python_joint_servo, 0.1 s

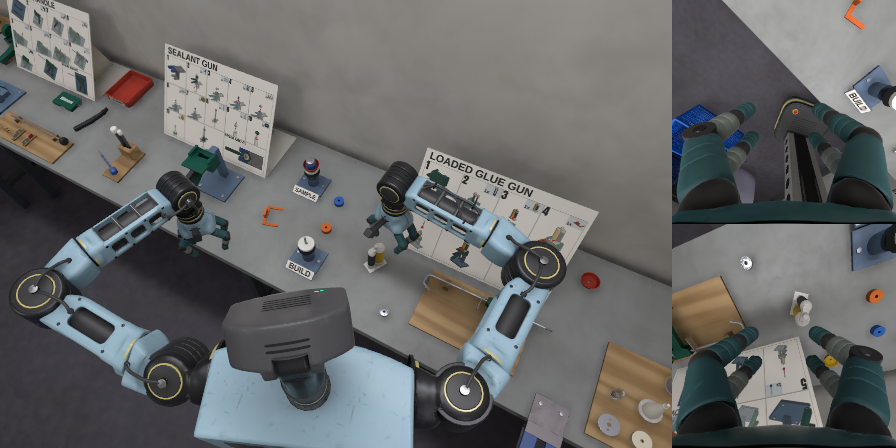R joints 90 37 -85 99 91 -95 12, 475 -120 192, 0 0 -100, 64 77 0, 52, tips 18 -34 131, 19 34 131, -19 34 131, -19 -34 131. L joints 124 74 -122 115 -81 87 -32, 421 328 191, 0 -1 -100, 34 -94 0, 59, tips 19 37 131, 19 -38 131, -19 -37 131, -19 37 131. Torso joints 656. Base. Camera -84 -87 1180, 51 9 -86, 10 -99 -5
right.servo_j([1.573, 0.644, -1.484, 1.734, 1.584, -1.655, 0.218])
right.gripper.move(0.052)
right.move_thumb(0.018, -0.034, 0.131)
right.move_index(0.019, 0.034, 0.131)
right.move_middle(-0.019, 0.034, 0.131)
right.move_ring(-0.019, -0.034, 0.131)
left.servo_j([2.162, 1.285, -2.133, 2.002, -1.421, 1.513, -0.555])
left.gripper.move(0.059)
left.move_thumb(0.019, 0.037, 0.131)
left.move_index(0.019, -0.038, 0.131)
left.move_middle(-0.019, -0.037, 0.131)
left.move_ring(-0.019, 0.037, 0.131)
torso.move(0.656)
base.move(0.000, 0.000, 0.000)

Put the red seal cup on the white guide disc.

right.servo_j([1.573, 0.641, -1.485, 1.731, 1.583, -1.655, 0.218])
left.servo_j([2.161, 1.285, -2.134, 2.000, -1.422, 1.512, -0.558])
left.gripper.move(0.058)
base.move(-0.025, -0.044, 0.035)
